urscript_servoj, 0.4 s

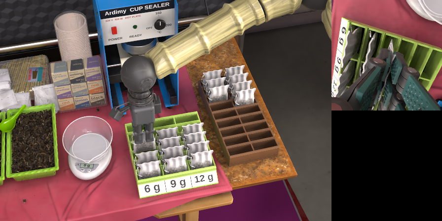R joints 120 33 57 98 113 74 13, 763 -140 128, 1 0 -100, 66 -75 1, 5. Torso joints 423. Base. Camera 235 640 1274, 34 -58 -74, -87 -48 -2
servoj([2.0922, 0.5837, 1.0022, 1.7144, 1.9691, 1.2863, 0.2234])
rq_move(244)
set_torso([0.423])
set_base([0.000, 0.000, 0.0000])

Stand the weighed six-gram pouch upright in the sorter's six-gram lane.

servoj([2.0508, 0.5802, 0.9769, 1.7266, 1.9283, 1.2310, 0.2405])
rq_move(247)
set_base([0.000, 0.000, 0.0002])
